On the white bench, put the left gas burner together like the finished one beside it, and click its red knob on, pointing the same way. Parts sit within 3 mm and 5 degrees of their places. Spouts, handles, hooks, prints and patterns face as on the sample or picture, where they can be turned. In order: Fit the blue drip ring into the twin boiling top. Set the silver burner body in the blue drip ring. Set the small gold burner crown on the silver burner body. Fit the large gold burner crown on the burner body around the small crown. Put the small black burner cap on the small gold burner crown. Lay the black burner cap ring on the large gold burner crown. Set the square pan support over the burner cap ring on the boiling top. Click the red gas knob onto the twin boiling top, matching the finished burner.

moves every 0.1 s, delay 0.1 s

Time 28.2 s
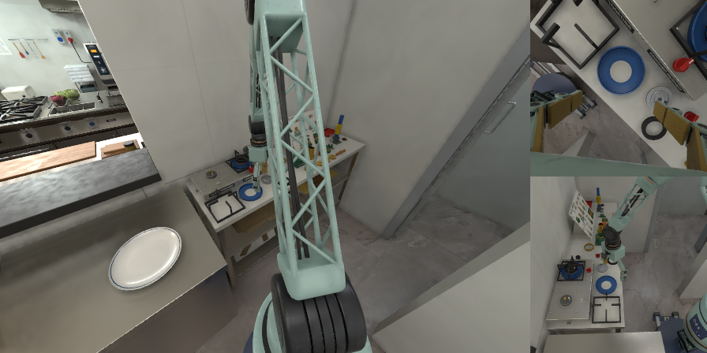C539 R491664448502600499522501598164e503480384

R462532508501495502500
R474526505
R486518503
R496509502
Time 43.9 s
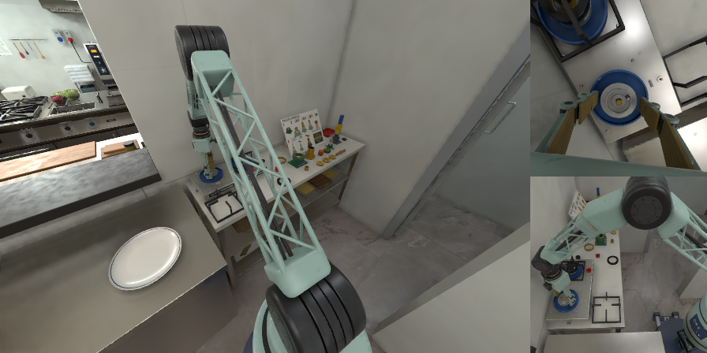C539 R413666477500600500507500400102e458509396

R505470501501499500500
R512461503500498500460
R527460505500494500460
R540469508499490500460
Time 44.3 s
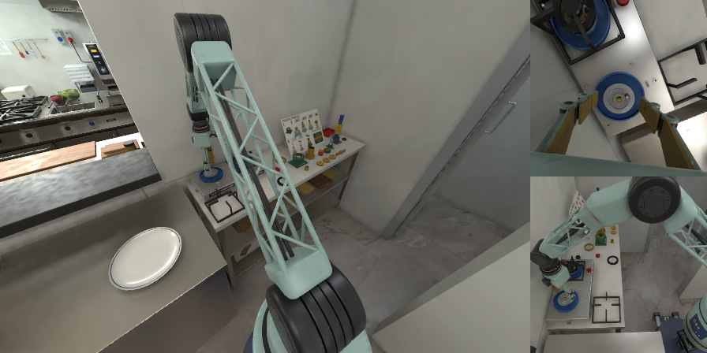C539 R415656478500600501508501400101e461503393

R550479509499487500500
R553487511499488500460
R555494511499488499469
R556498511499488499500
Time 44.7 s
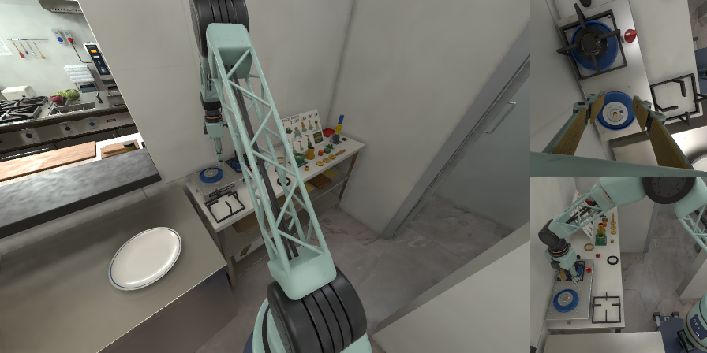C539 R437645482499600501526501404055e477494392

R556501511500488499500
R556502512500488499500
R555503511500488498500
R555504512500488498500
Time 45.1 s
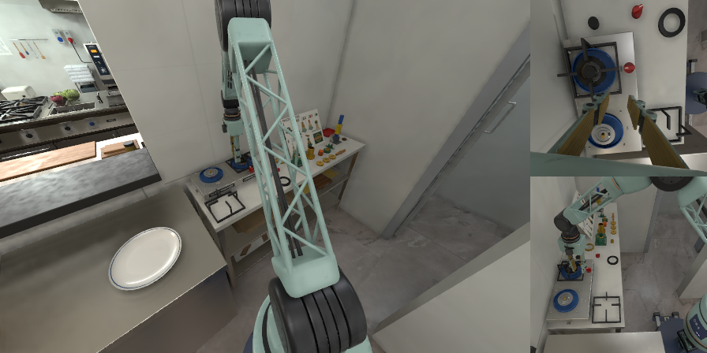C539 R458645486498600500541501409046e487492394

R555505511500488499500
R556505512500488499500
R556506511501488499500
R555507511501488498500
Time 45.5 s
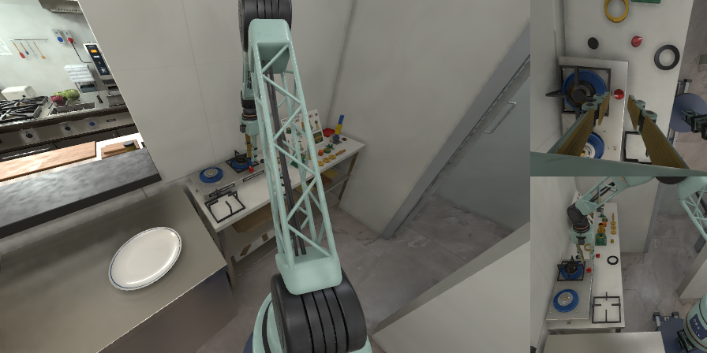C539 R481647491498600499557500418046e500493398

R555508511500488498500
R555508512500488498500
R555509511501488499500
R555508510501487499500
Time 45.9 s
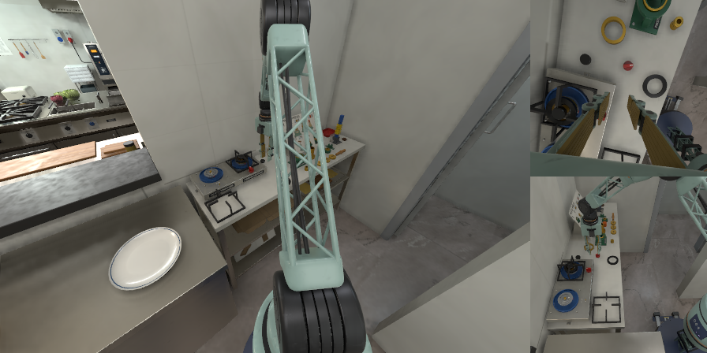C539 R507651497499600499573500431046e516496402

R555509511501488499500
R554510511500488499500
R555511511500488498500
R554511511501488498500
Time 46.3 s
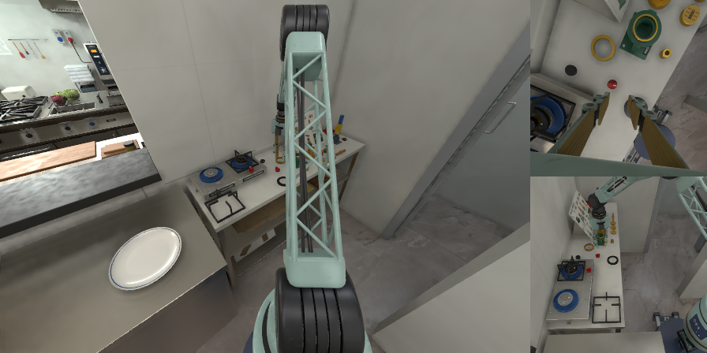C539 R527654501498600499583501444046e526500406

R554511512501488499500
R554512511501488499500
R554515512501488499500
R552517510501488498500
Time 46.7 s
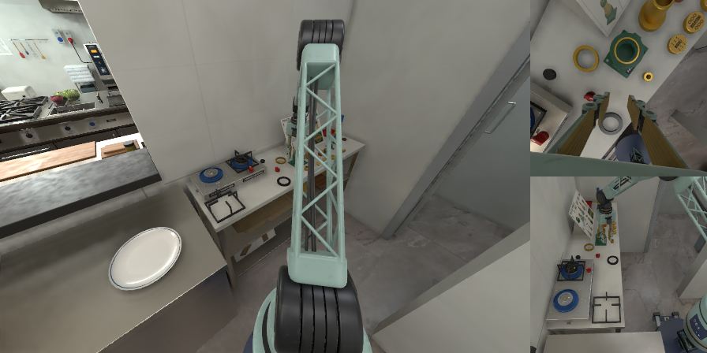C539 R550659505498600499592501460046e539506409

R549520510501489498500
R541522508501490499500
R527520506501493499500
R513516503
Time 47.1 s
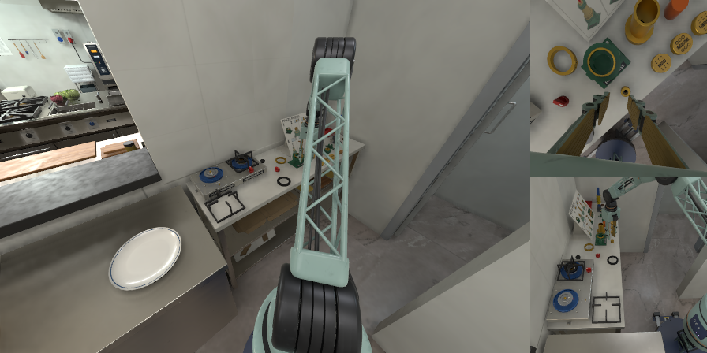C539 R572668509498600499597501477046e552518415

R503508501
hold
hold
hold
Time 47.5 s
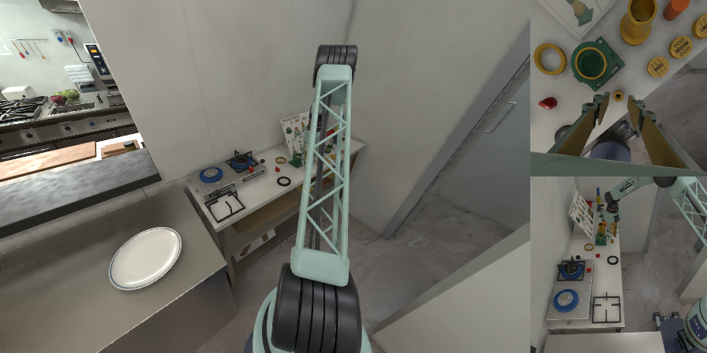C539 R574671510499600499598501478046e553519416

hold
hold
R499506501
R499512501
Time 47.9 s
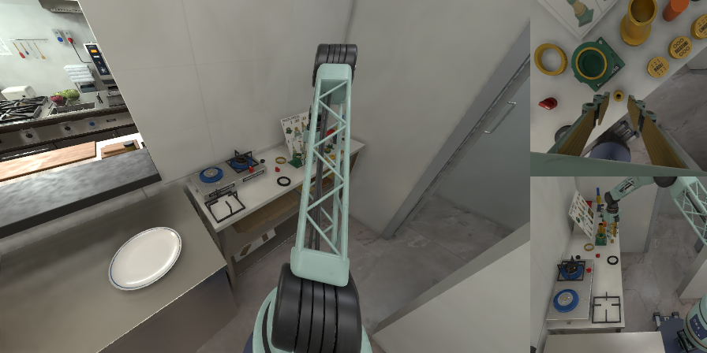C539 R574671510500600500598500478046e553519416

R500517501
R500516500
R500512501
R500508500
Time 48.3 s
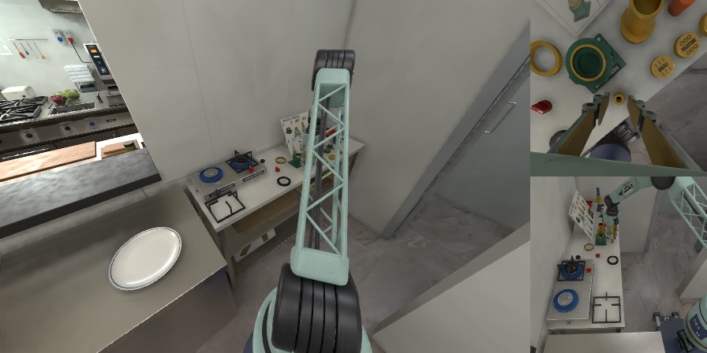C539 R574678510500600499598500478046e553523418

R500504500
hold
R500500500
R500499500500500500474
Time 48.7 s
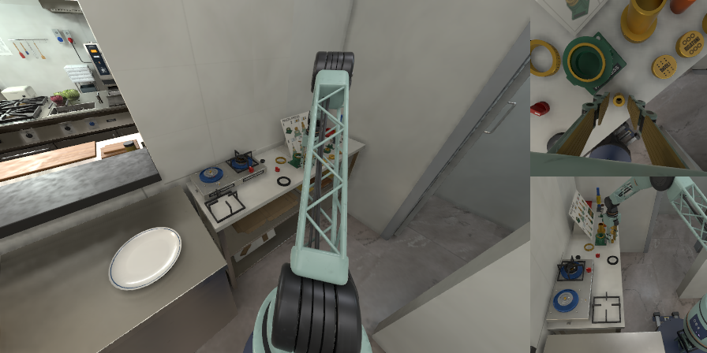C539 R574679510500600500598500478046e553523418

hold
hold
hold
hold
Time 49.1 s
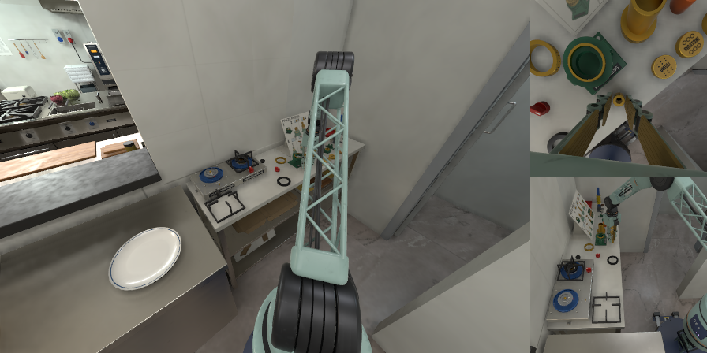C539 R574679510500600500598500478029e553523418

hold
hold
hold
R500493500
R497485499
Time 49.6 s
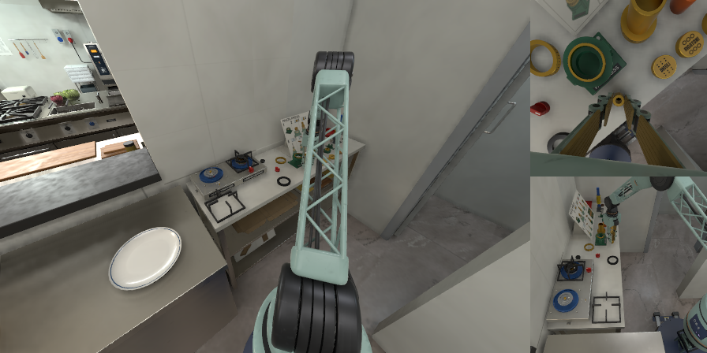C539 R574679510500600500598500478028e553523418

R485475496500499500500
R471471494500497500500
R459471491500496499500
R451475490499495500500
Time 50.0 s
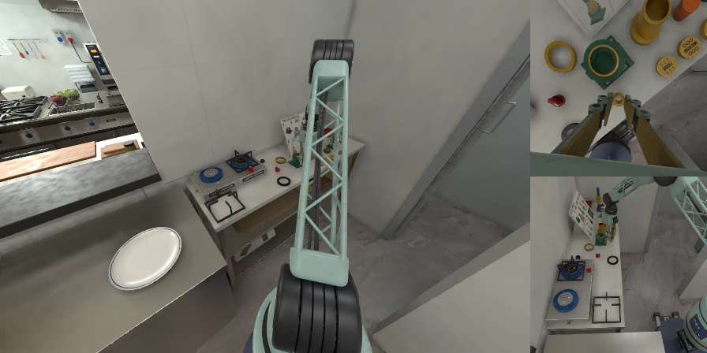C539 R563667508500600501598500481028e546513413

R447480490499495500500
R446481490498495501500
R446483489499495501500
R446483489499495501500
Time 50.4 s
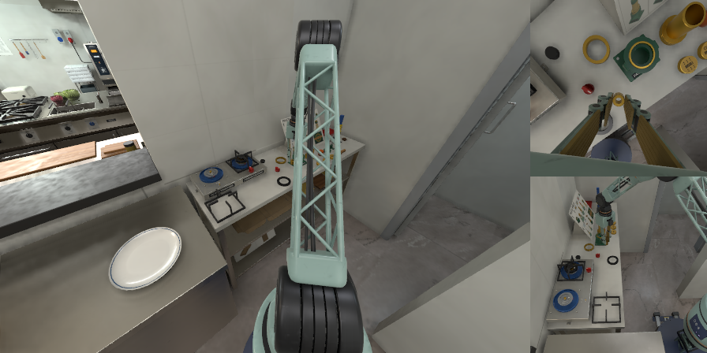C539 R541659503501600501599499488028e532504408

R446484489499495501500
R446484489499495501500
R446486489499495501500
R445485489499495502500
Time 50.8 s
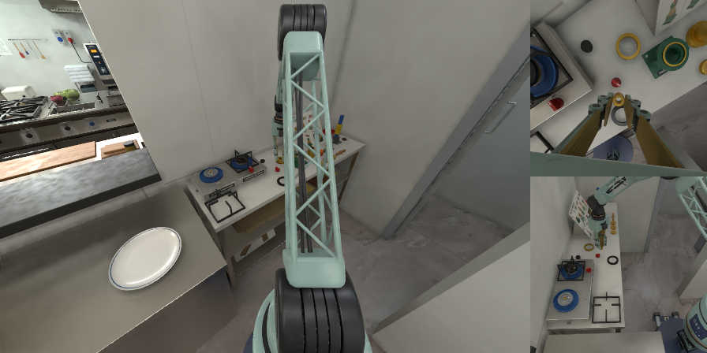C539 R521654499501600501600499495028e522499404

R445487489499495502500
R446487489499495501500
R445487489499495501500
R445487489499495501500
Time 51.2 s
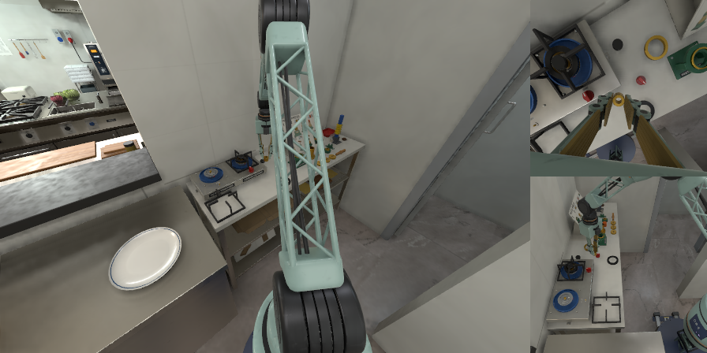C539 R498648495501600500600499502028e510494400

R445489490499495501500
R445488489500495501500
R445489489500495501500
R445489488500495502500
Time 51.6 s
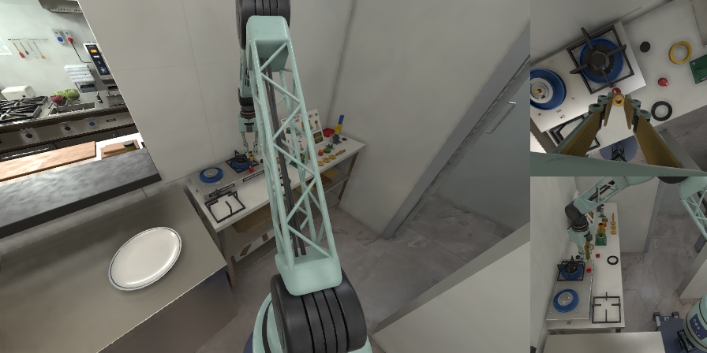C539 R472642489501600500599499510028e494491394

R445491489499495502500
R445492489499495501500
R444494489500495501500
R444496489500495501500
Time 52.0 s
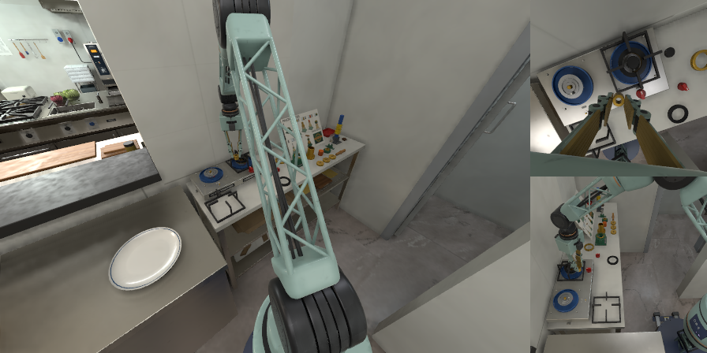C539 R449639485501600500598499517028e482491391

R444498488500495501500
R444501489500495502500
R445507489500495502500
R449516490500495502500
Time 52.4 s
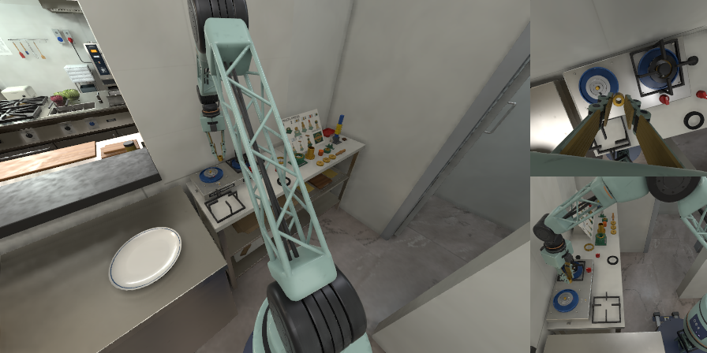C539 R428639481501600500597499524028e472493389

R460528492500495501500
R474533495500496501500
R488529498
R497519500500499502500
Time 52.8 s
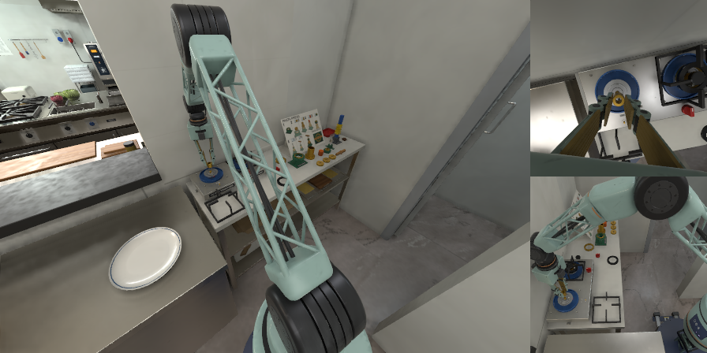C539 R413651477501600500595499530028e460502391

R501508500
hold
hold
R501505499
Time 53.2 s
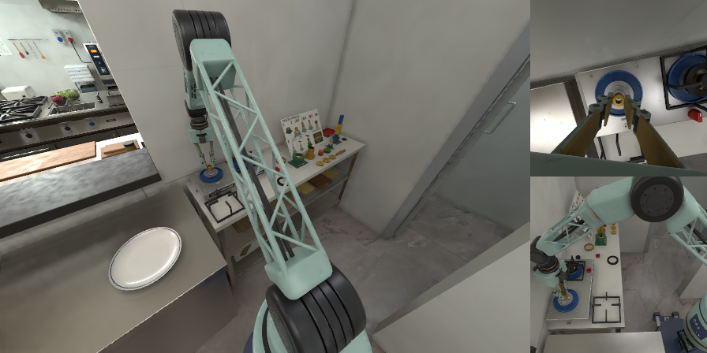C539 R413653477500600500595500530028e460503392

R501510499
R500514499
R500512500
R500509501
